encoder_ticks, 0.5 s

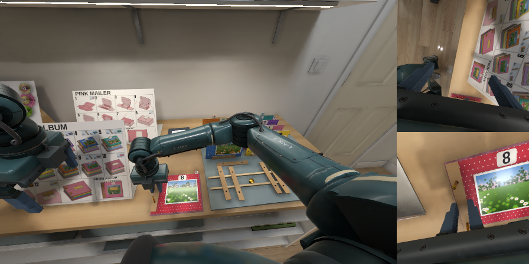R joints 79 10 -96 90 -101 83 -82, 417 29 37, 1 -1 -100, -28 -96 1, 19. L joints 132 47 -125 118 -74 83 135, 401 237 219, 6 16 -99, 96 -27 1, 108. Torso joints 371. Base. Camera 111 -30 513, 75 -27 -61, -34 -94 0
2951,2157,959,3076,895,2993,1116,19,3548,2586,627,3389,1205,2992,3583,108,371,0,0,2048

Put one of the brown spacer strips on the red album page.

2938,2154,948,3066,882,2979,1113,0,3548,2586,627,3389,1205,2992,3583,108,371,0,0,2048
